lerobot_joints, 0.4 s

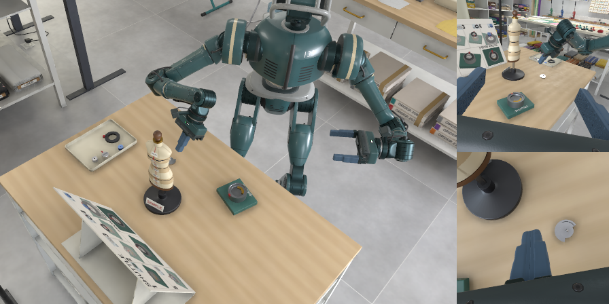R joints 33 56 -29 128 -142 113 83, 426 -345 118, 37 -35 -86, -69 -72 -1, 0. L joints 37 40 -11 97 -55 78 -62, 466 164 285, 3 -100 -7, -99 -2 -13, 110. Torso joints 300. Base. Camera 1412 -119 1242, -66 -4 -75, -13 99 7
{"right_j1.pos": 32.9, "right_j2.pos": 55.8, "right_j3.pos": -28.7, "right_j4.pos": 128.2, "right_j5.pos": -141.5, "right_j6.pos": 112.9, "right_j7.pos": 82.7, "right_grip.pos": 0, "left_j1.pos": 36.5, "left_j2.pos": 40.3, "left_j3.pos": -11.2, "left_j4.pos": 97.0, "left_j5.pos": -54.5, "left_j6.pos": 77.8, "left_j7.pos": -61.9, "left_grip.pos": 100, "t1.pos": 299.8, "forward.pos": 0.0, "left.pos": 0.0, "turn_left.pos": 0.0}

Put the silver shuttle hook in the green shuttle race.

{"right_j1.pos": 24.2, "right_j2.pos": 78.0, "right_j3.pos": -27.5, "right_j4.pos": 133.0, "right_j5.pos": -128.0, "right_j6.pos": 85.2, "right_j7.pos": 71.1, "right_grip.pos": 51, "left_j1.pos": 36.5, "left_j2.pos": 40.3, "left_j3.pos": -11.2, "left_j4.pos": 97.0, "left_j5.pos": -54.5, "left_j6.pos": 77.8, "left_j7.pos": -61.8, "left_grip.pos": 100, "t1.pos": 299.6, "forward.pos": 0.0, "left.pos": -0.1, "turn_left.pos": 0.0}
